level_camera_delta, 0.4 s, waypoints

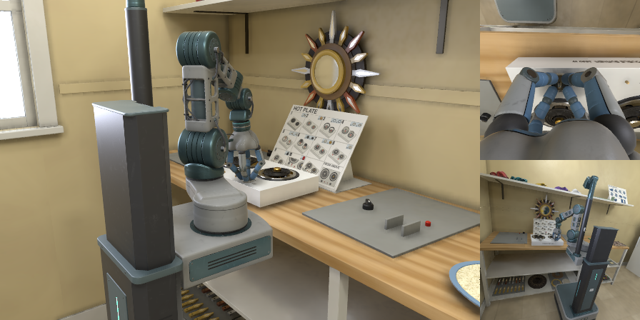R 16 417 1408, 8 100 4, 15 -5 99, 20, tips 0 -18 156, 17 0 156, 0 21 157, -21 0 157. Base. Camera 505, 0 25 97, 100 2 0

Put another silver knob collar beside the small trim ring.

R500501503500500500485t500517491i475500485m500471483r528500483 B500500500
